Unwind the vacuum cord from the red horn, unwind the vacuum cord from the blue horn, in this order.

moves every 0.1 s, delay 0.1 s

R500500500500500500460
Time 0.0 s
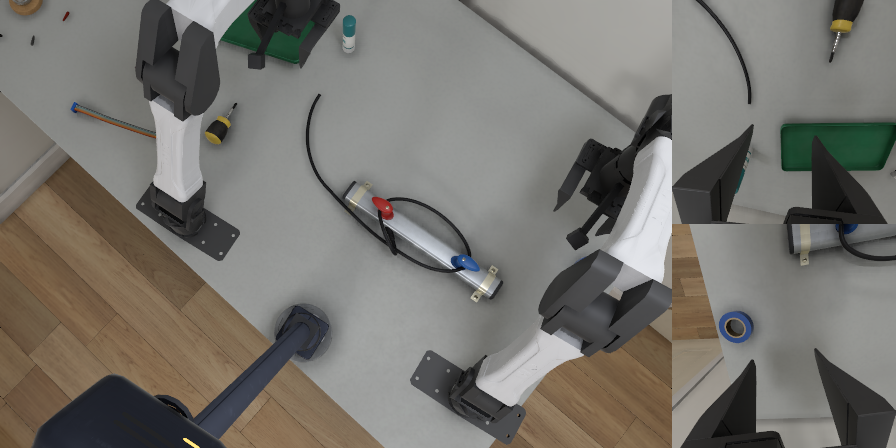C577 R598731303498600499416498554075 L473733381501600499415502552075

R492500502500494501500
R479501505501484503500
R460502509501468507500
R438504513502451510500
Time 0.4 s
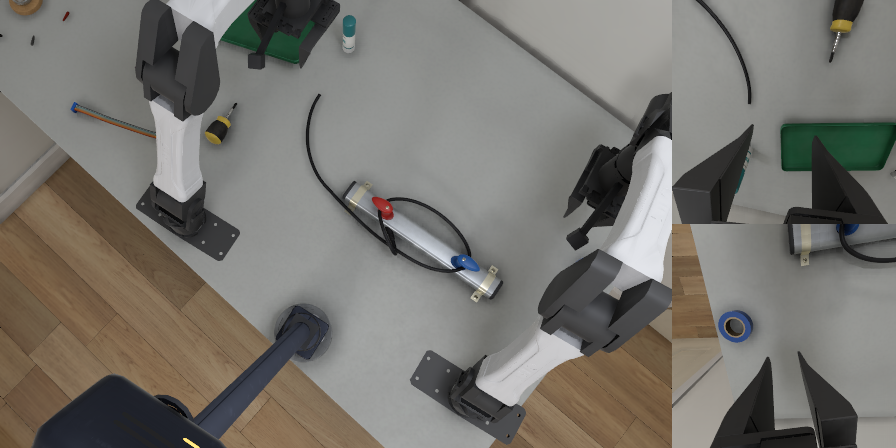C577 R596731304497600499413498550035 L473733381501600499415502552075

R422505516503438514500
R415505517504430516500
R415506517505427518500
R417509516504425518500
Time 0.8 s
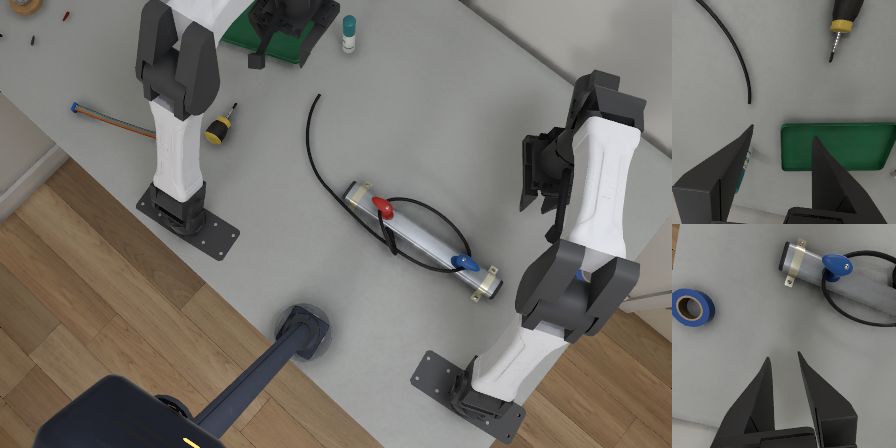C577 R576733310489599496401489500035 L473733381501600499415502552075

R418515515502425518500
R417522514501425518500
R425525515500431517500
R437523514501441515500
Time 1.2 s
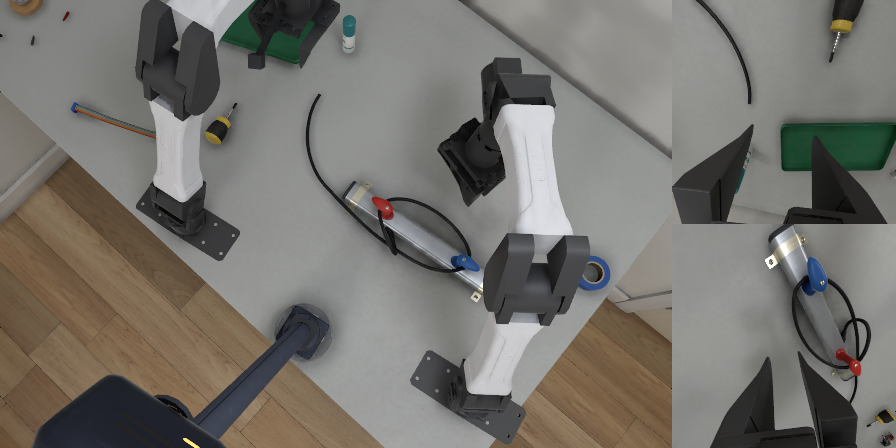C577 R552736315480597488425477437035 L473733381501600499415502552075

R456516510501456512500
hold
R489503504500484506500
hold
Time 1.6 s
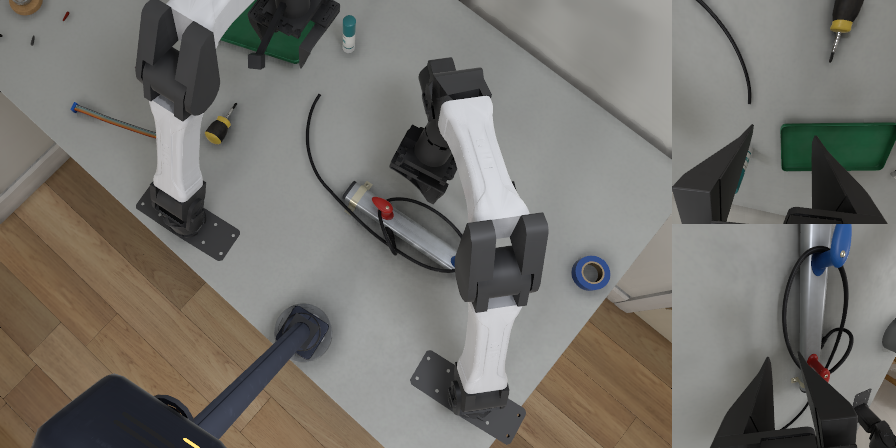C577 R538741317478596481458473413035 L473733381501600499415502552075

R498502501
R496508498498497502500
R493517493
R490527490
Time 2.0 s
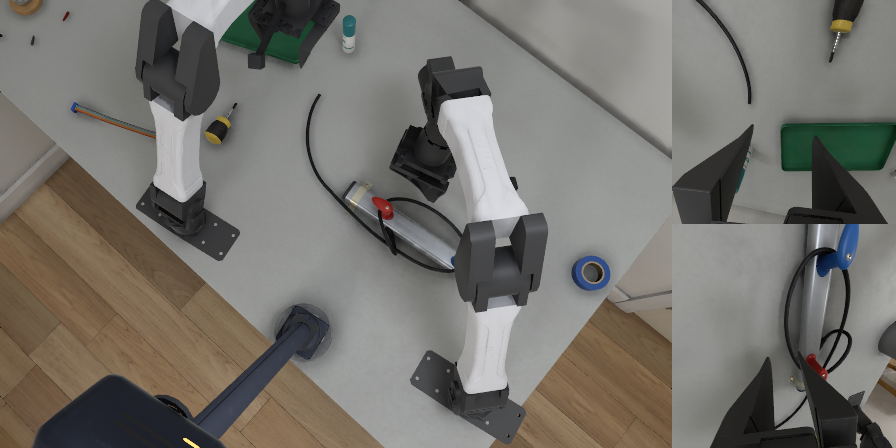C577 R538740318477596481464474411035 L473733381501600499415502552075

R489536487
R487535490
R486530496
R488522501
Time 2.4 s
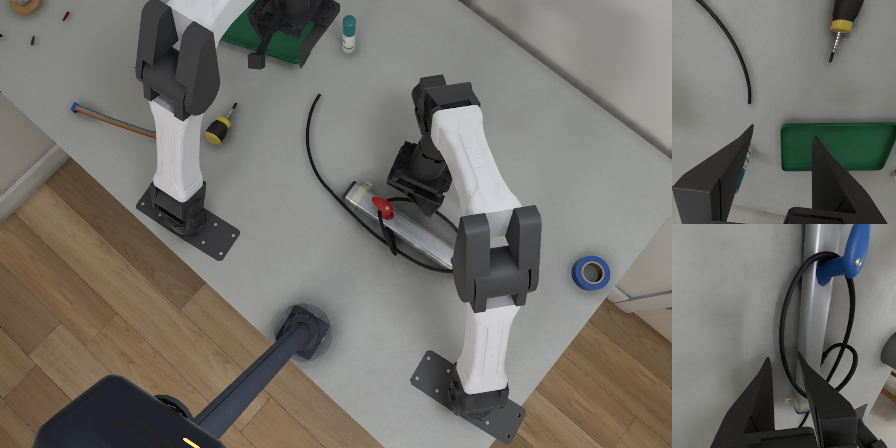C577 R537750313479594475465468412035 L473733381501600499415502552075

R490515503
R492509504
hold
hold
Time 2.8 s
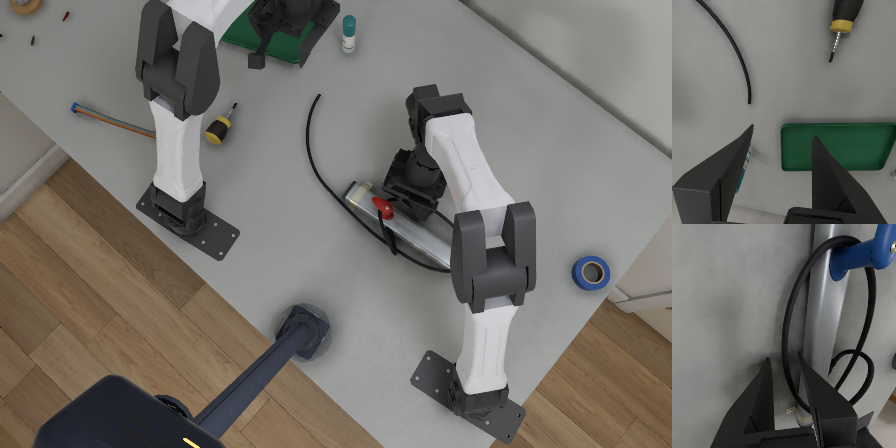C577 R535755313478595476465470411035 L473733381501600499415502552075

R494500502503501502465
hold
hold
hold
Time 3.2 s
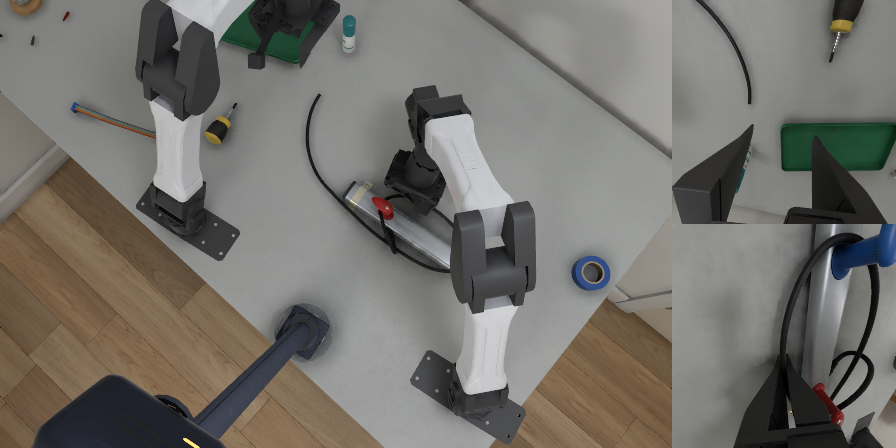C577 R535756312478595476465470411004 L473733381501600499415502552075

R495497504503501502500
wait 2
R486495514505501502500
R477492524507501502500
R468489534508501502500
R461489543510500502500
R459493548511500502500
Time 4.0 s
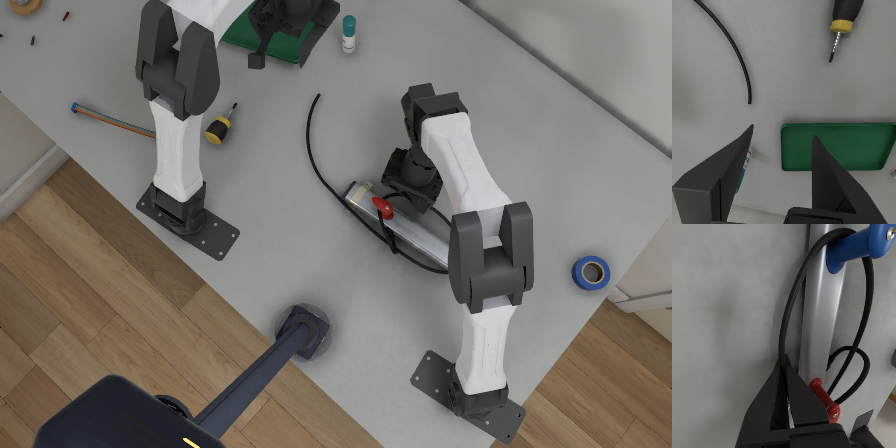C577 R533753314478595477465471411004 L473733381501600499415502552075

R457496554515500503500
R456492557520500504500
R456486556524499506500
R460479548527499507500
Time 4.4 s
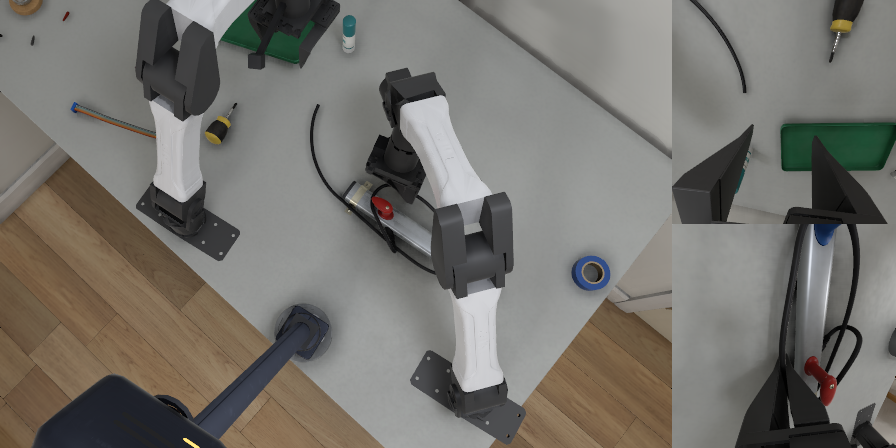C577 R527751318483595474464469412004 L473733381501600499415502552075

R465473540530498508500
R469466532533499509500
R472454527537499510500
R474444522539499511500
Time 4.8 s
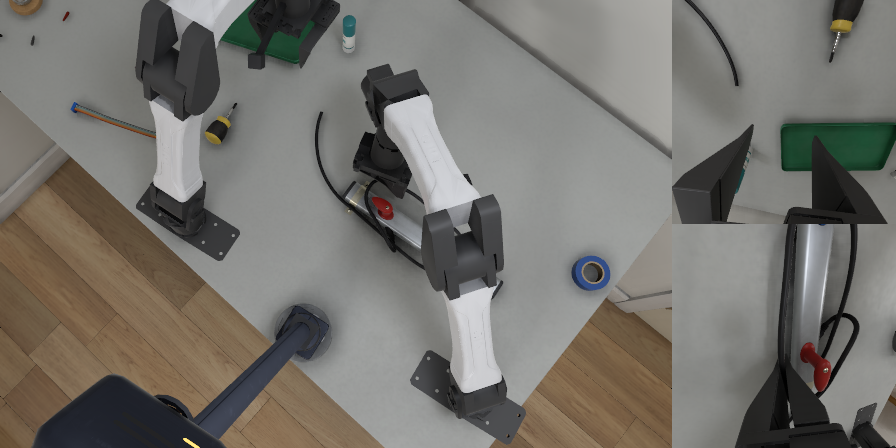C577 R523748319486597479466475410004 L473733381501600499415502552075

R476442520538499511500
R478454522532500510500
R479469526
hold
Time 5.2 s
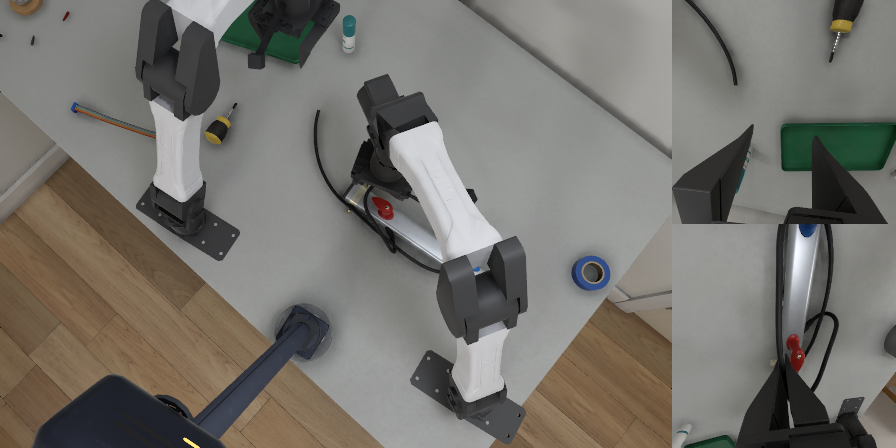C577 R522735315485599497468493406004 L473733381501600499415502552075

hold
R479487531518500509500
hold
R480487525517500508509
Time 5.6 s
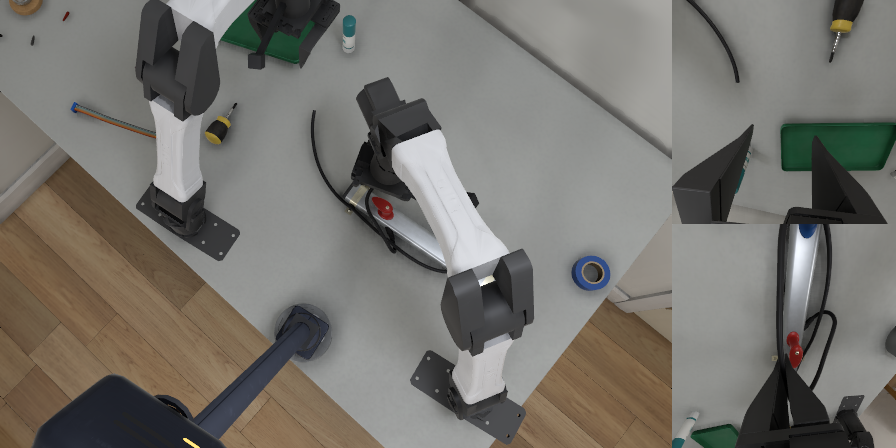C577 R522734315485599501468496406004 L473733381501600499415502552075

R484487508514500505500
R490487488511501501500
R500486474508503498500
R512485465506505496500
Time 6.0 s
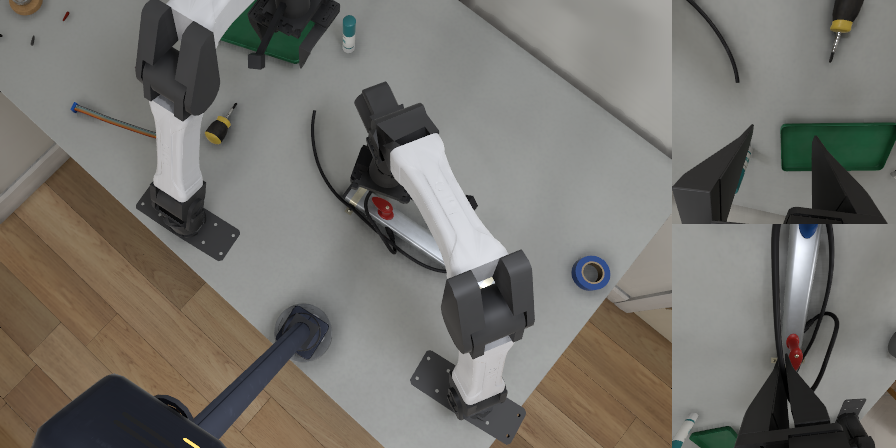C577 R522735313487599502468497405005 L473733381501600499415502552075

R526488461503508495500
R537494458500510493500
R542499455497511492500
R540501452495513491500
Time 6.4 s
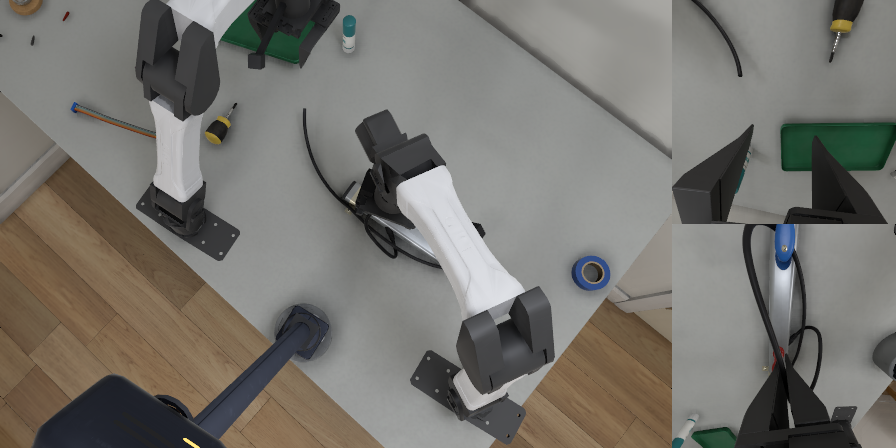C577 R525732304491599504466501406005 L473733381501600499415502552075

R527503450495516492500
R508503446496520494500
R489505443497523495500
R475509441498525497500
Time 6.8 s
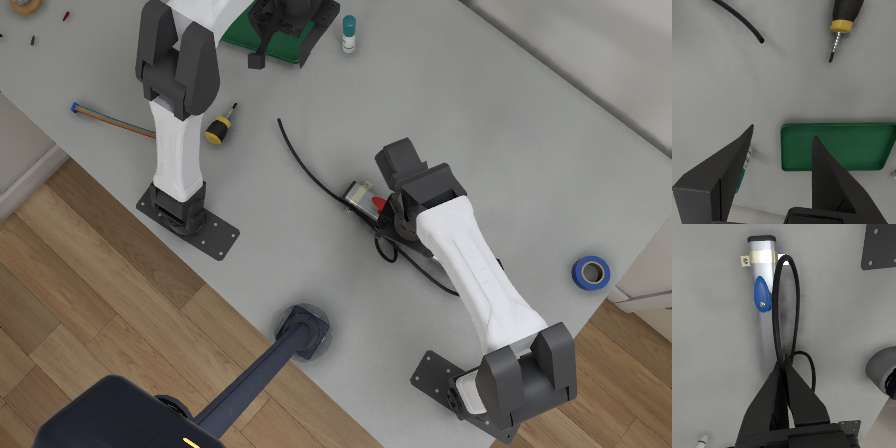C577 R534733290497600502455500411005 L473733381501600499415502552075

R468516442498527497500
R468524446498529498500
R472530455499529498500
R476535465500527498500
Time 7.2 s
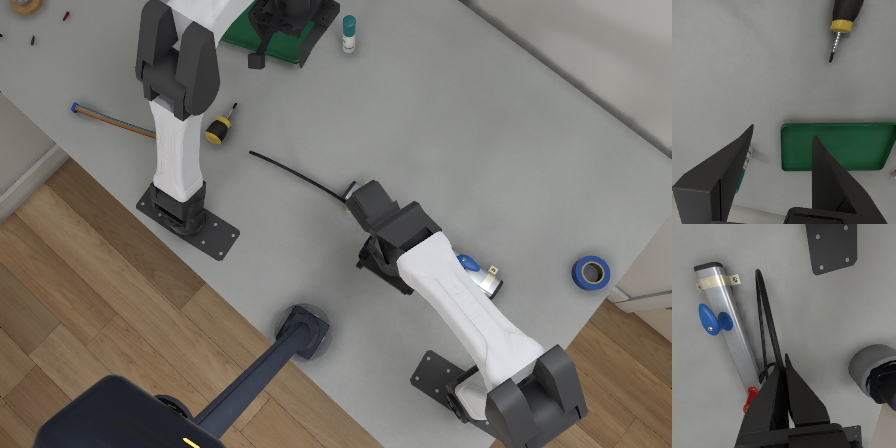C577 R525736275499600500441499419005 L473733381501600499415502552075

R481538476501523499500
R485539484502519500500
R488542490502516500500
R490542492501514499500
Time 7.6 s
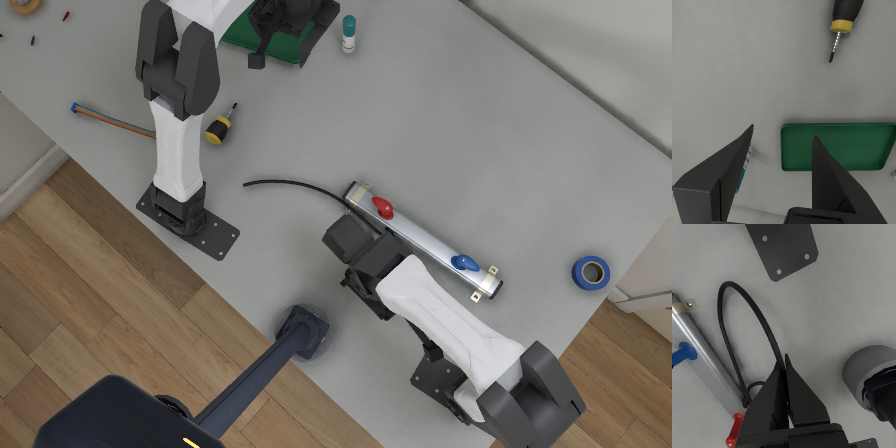C577 R518745266499600499427499431005 L473733381501600499415502552075

R493534495
hold
hold
hold
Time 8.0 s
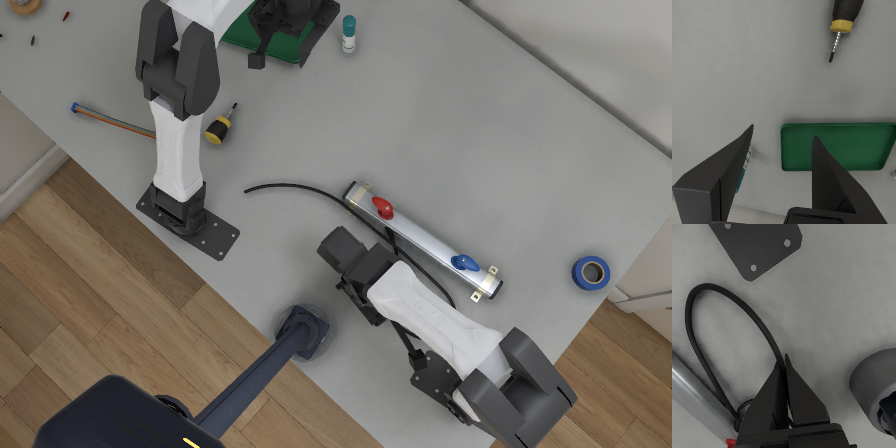C577 R515754264498600500422499438005 L473733381501600499415502552075

hold
hold
R507507495499503496530
hold
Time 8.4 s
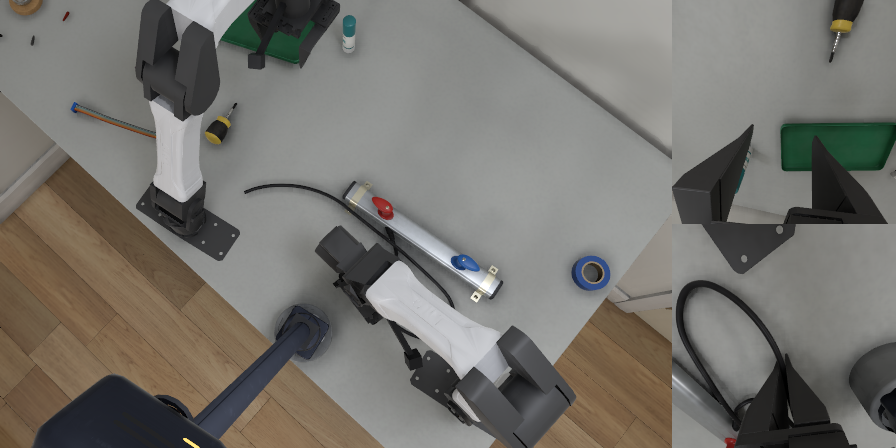C577 R514754265497600501421498439005 L473733381501600499415502552075

hold
hold
R507505497
R509493500
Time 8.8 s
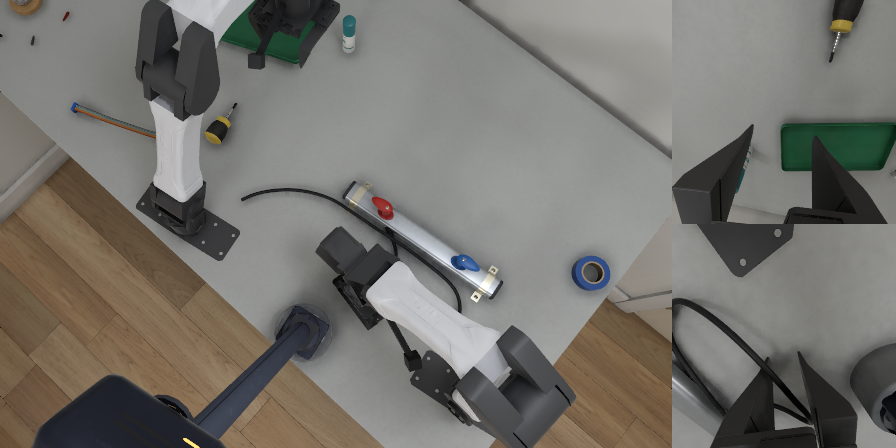C577 R514754264497600501420498440035 L473733381501600499415502552075

R511475503
R514459508
R514443514
R517435520501500499500
R523435519500499498540
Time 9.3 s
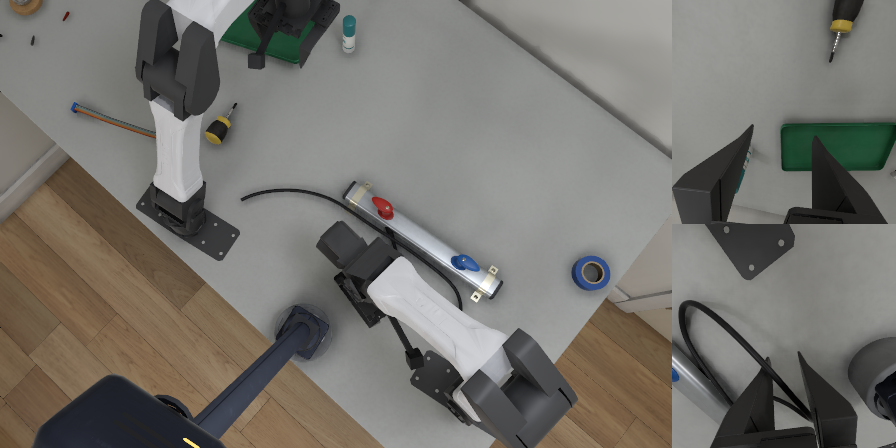C577 R516748266498600500419498442035 L473733381501600499415502552075

R530440517
R536445517
R545456519497500496500
R555468523497503496500
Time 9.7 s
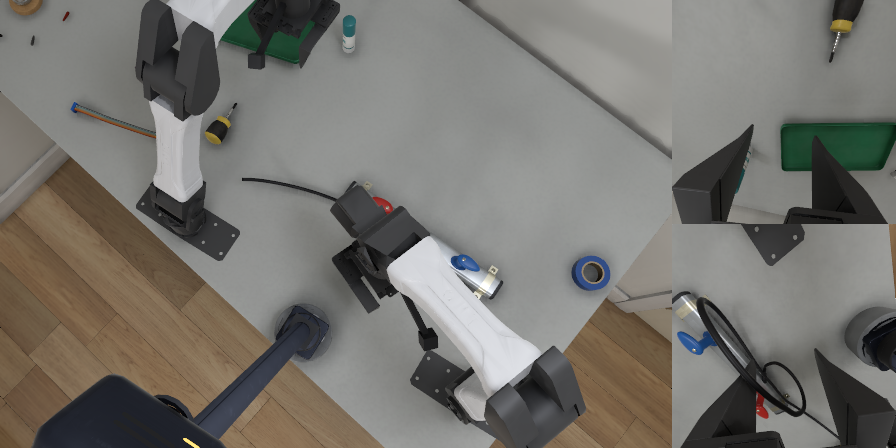C577 R520732274497600502418499443075 L473733381501600499415502552075

R564481527497505497500
R569491529497507497500
R570496532498506498500
R570498536498506498500
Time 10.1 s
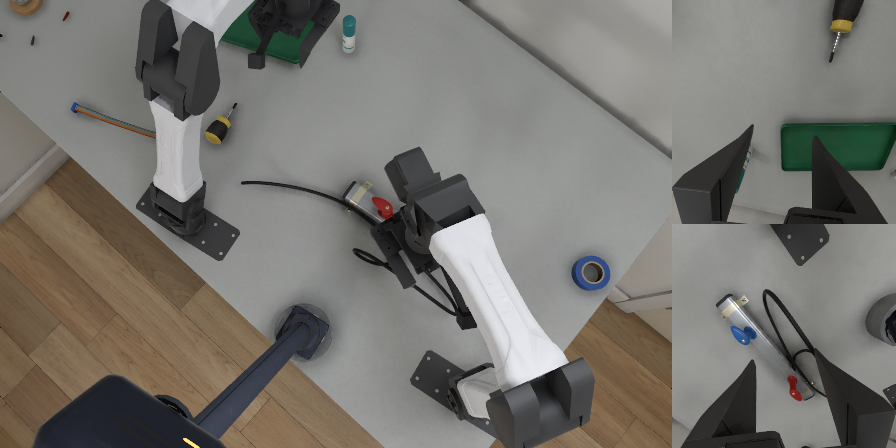C577 R536724282498600501413499451075 L473733381501600499415502552075

R569499538499505499500
R569498539499505499500
R569499539500505499500
R569499538499506499500
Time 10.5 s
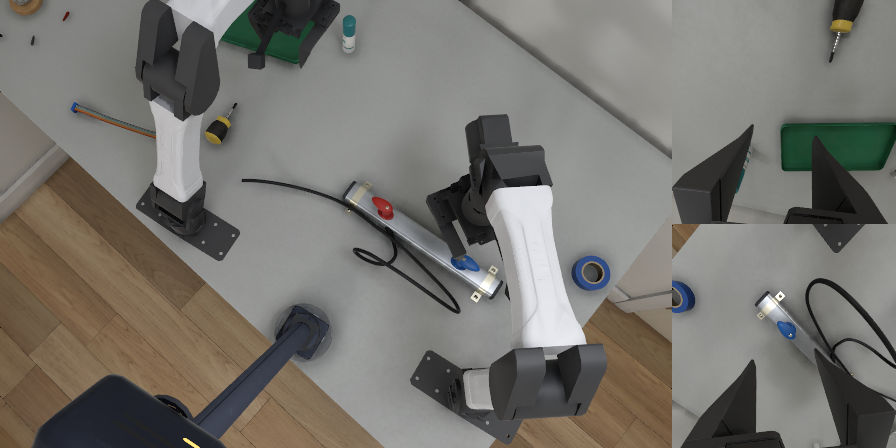C577 R554724290499600500408500461075 L473733381501600499415502552075

R568500537499506500500
R568501536498507500500
R568502536498507500500
R567502534498508500500
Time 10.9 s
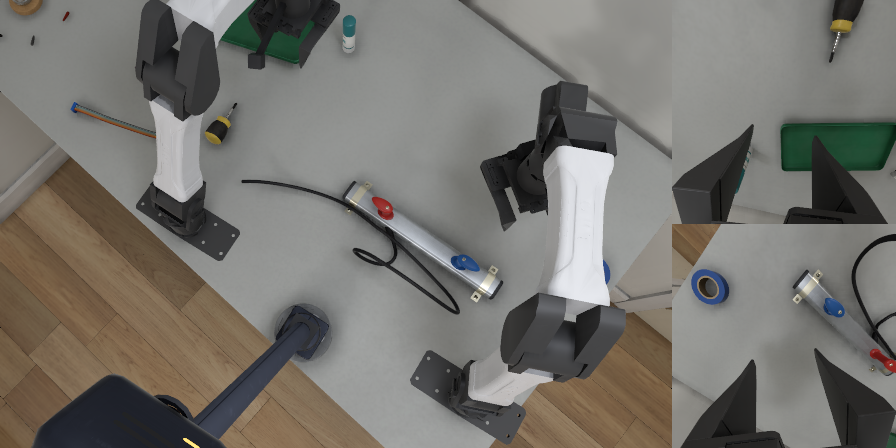C577 R576724303500600502404501472075 L473733381501600499415502552075

R554503526498506501500
R534503513497503501500
hold
hold
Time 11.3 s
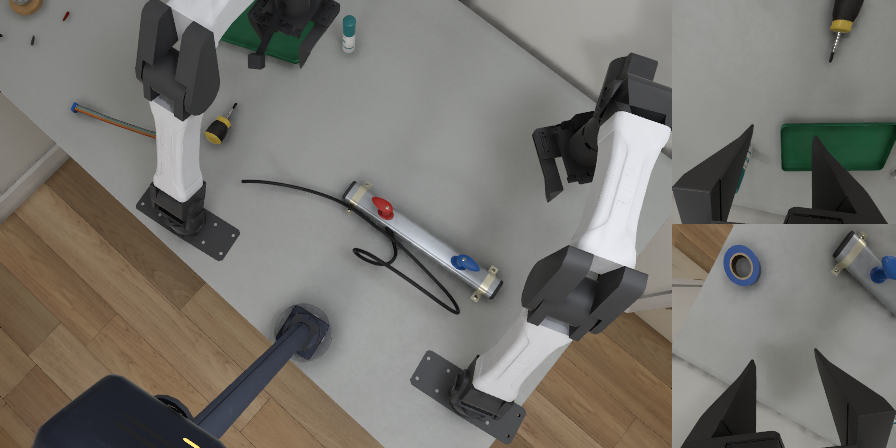C577 R595725314502600504402502481075 L473733381501600499415502552075

hold
hold
hold
hold
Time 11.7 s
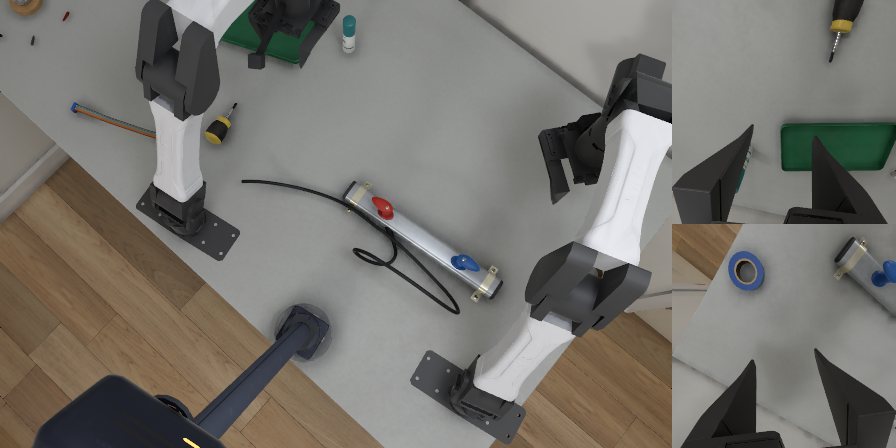C577 R595725312501600501402501481075 L473733381501600499415502552075

hold
hold
hold
hold
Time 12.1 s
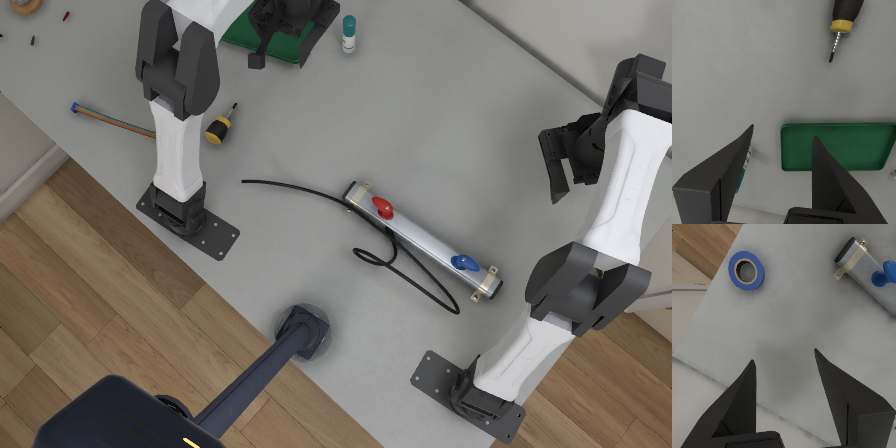C577 R595725312501600501402501481075 L473733381501600499415502552075

hold
hold
hold
hold
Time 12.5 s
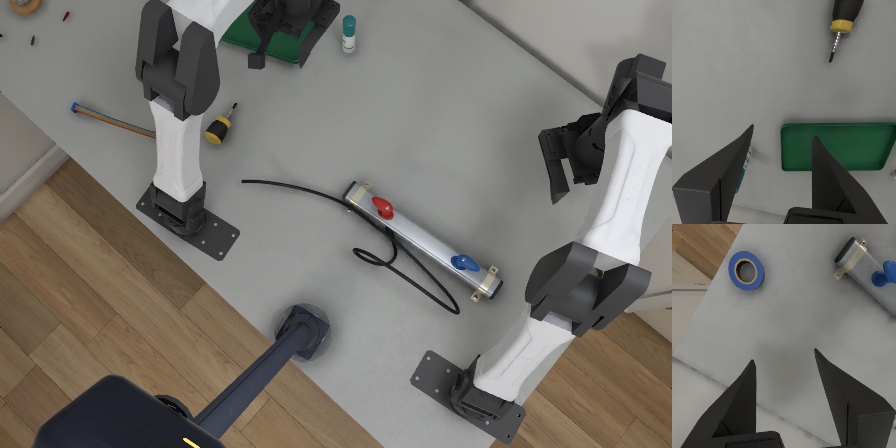C577 R595725312501600501402501481075 L473733381501600499415502552075

done
